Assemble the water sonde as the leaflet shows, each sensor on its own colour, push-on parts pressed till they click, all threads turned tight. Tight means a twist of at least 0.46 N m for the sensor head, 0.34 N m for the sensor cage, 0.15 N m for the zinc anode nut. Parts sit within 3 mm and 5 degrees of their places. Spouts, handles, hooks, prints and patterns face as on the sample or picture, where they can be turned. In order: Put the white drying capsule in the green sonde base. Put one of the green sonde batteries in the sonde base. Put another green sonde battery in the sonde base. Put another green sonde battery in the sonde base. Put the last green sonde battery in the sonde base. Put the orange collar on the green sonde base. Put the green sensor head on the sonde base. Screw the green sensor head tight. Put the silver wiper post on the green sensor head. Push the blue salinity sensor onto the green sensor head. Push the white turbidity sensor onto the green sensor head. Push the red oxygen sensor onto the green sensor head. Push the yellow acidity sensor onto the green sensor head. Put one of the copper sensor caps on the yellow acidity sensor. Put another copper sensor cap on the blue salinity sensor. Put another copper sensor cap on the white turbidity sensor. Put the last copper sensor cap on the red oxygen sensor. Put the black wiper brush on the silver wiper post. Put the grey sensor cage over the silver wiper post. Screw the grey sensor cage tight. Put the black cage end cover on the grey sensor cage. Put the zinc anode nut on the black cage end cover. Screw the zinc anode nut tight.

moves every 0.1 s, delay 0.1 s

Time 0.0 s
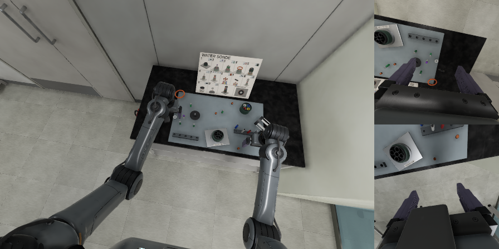C569 R587698295500600500599500484094e561652209 L478688335500600500401500516094e448644250 E510569

hold
B500500498
B500500491
B500500482
B501501474
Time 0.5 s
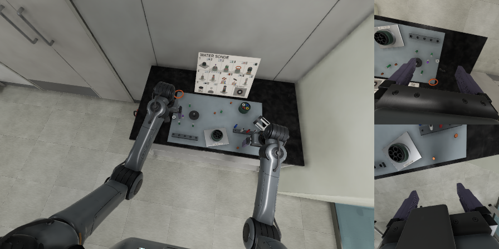C569 R587698295500600500599500484094e561652209 L478688335500600500401500516094e447644250 E510569

B501501466
B501501458
B501501451
B501501444
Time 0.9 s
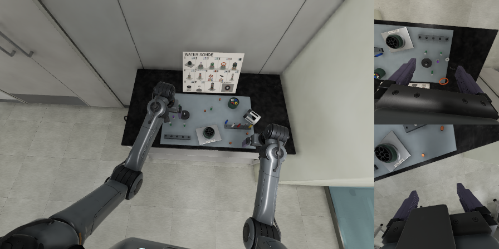C569 R587698295500600500599500484094e561652210 L478688335500600500401500516094e447644249 E510569

B501502438
B501502433
B501502429
B501501425
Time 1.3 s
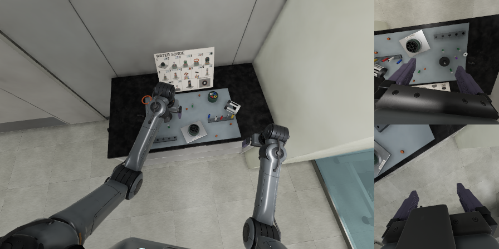C569 R587698295500600500599500484094e561652211 L478688335500600500401500516094e446644249 E510569

B502502422
B502502421
B502502420
B501502420
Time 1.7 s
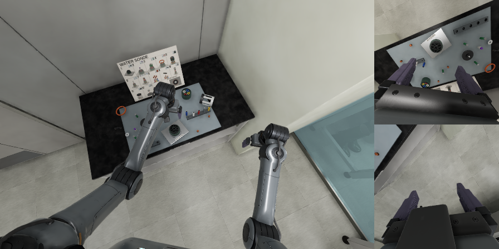C569 R587698296500600500599500484094e561652211 L478688335500600500401500516094e446644249 E510569

B501502421
B501501424
B502501427
B502502430
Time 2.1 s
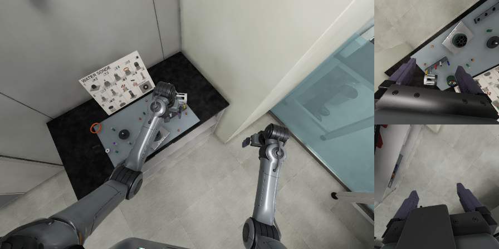C569 R587698295500600500599500484094e561652211 L478688335500600500401500516094e446644249 E510569

B501502434
B501502441
B501501447
B501501453
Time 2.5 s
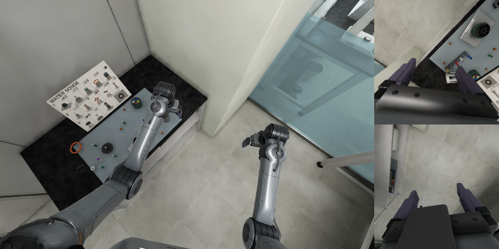C569 R587698295500600500599500484094e561652210 L478688335500600500401500516094e447644249 E510569

B501501461
B500501469
B500500477
B500500485
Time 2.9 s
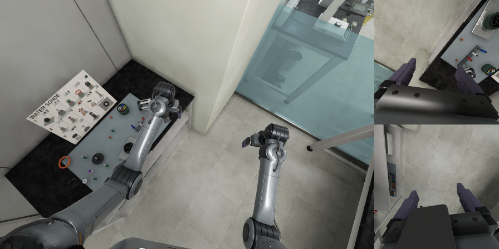C569 R587698295500600500599500484094e561652209 L478688335500600500401500516094e448644250 E510569

hold
hold
hold
hold
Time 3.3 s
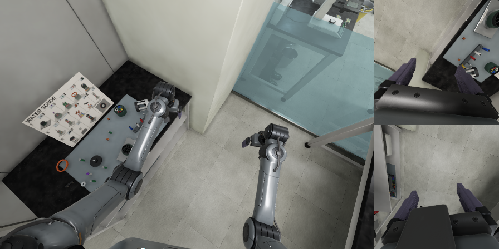C569 R587698295500600500599500484094e561652209 L478688335500600500401500516094e448644250 E510569

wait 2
E506499
E528494
E560488
E592481
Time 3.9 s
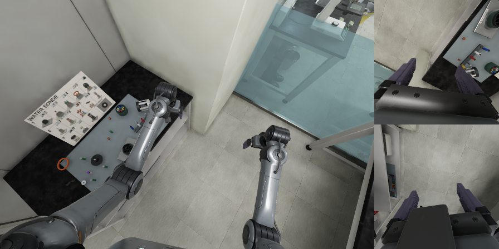C568 R589699292500600500598500481094e560652207 L481688336500600500402500519094e448644252 E512568

E614477
E622475
E612477
E586482
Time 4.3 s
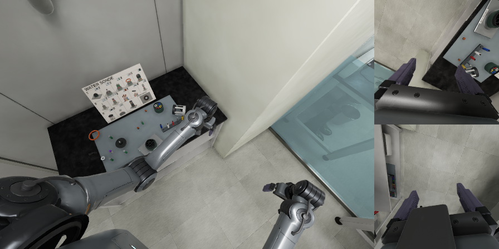C563 R605700247500600500580500440094e542653182 L527689333500600500420500560094e461646272 E537563

E551490
hold
hold
hold
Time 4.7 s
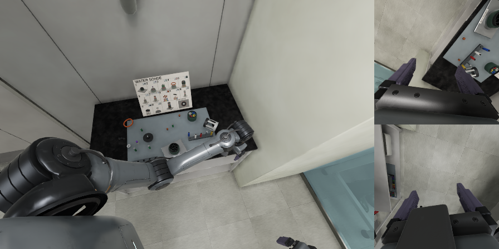C560 R605701215500600500559500419094e526655171 L555690320500600500441500581094e474647281 E554559

hold
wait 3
L500499502501500500500
L501498506503501499500
L503497511505502498500
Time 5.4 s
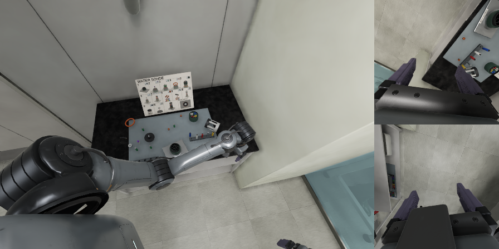C559 R605701214500600500559500419094e525655171 L556690320500600501442499581094e474647281 E555559

L504495517507504498500
L505492523509505497500
L506489526511506496500
L506488529514507496500
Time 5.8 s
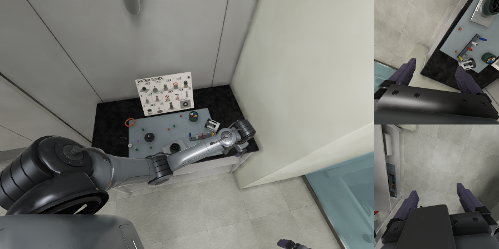C559 R605701214500600500559500419094e525655171 L557688327504599511446493584094e473646286 E555559

L507486533516509496500
L508483535517510496500
L508481535517512496500
L507481534518514496500
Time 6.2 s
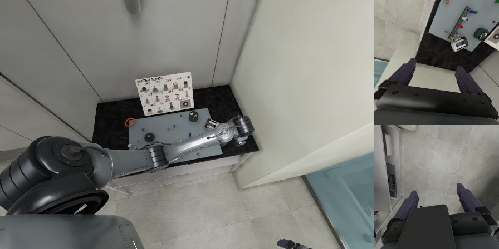C559 R605701214500600500559500419094e525655171 L561681341512594533456475586094e468644297 E555559

L507480533519515497500
L505481531519517498500
L503483528518518499500e477482535
L500486525517519501500e475478537
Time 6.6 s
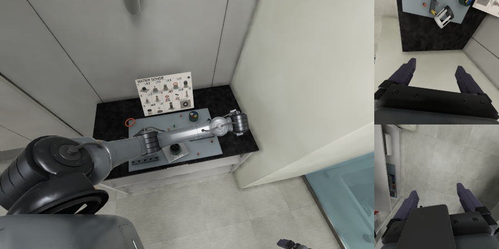C559 R605701214500600500559500419094e525655171 L563673356526580554475452584094e460639311 E555559

L496490524516520502500e473476535
L490495520515521504500e471475532
L483501518513521507500e469472530
L474509518510520509500e467470527
